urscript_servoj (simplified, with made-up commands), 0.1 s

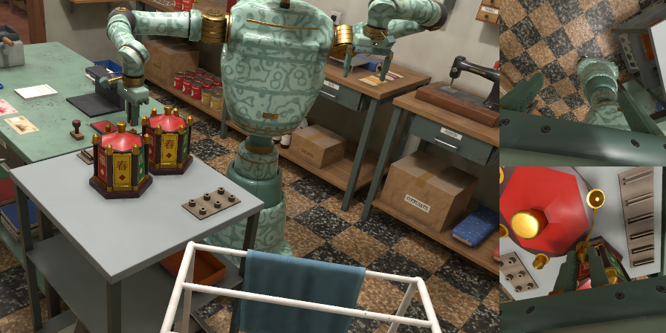R joints 88 85 -87 106 121 -104 -73, 391 -471 193, 0 0 -100, -79 -61 0, 17. L joints 147 54 -113 120 162 -114 99, 354 239 408, 0 0 -100, 0 -100 0, 110. Torso joints 368. Base. Camera 1761 -277 852, -86 12 -50, 6 99 13
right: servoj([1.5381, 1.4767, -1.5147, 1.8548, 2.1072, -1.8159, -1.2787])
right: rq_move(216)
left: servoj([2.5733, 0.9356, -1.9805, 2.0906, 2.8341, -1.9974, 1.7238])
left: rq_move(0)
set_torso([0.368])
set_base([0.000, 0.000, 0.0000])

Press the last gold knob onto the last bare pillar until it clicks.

right: servoj([1.5383, 1.4765, -1.5148, 1.8562, 2.1069, -1.8165, -1.2770])
right: rq_move(255)
set_base([0.000, 0.000, -0.0003])
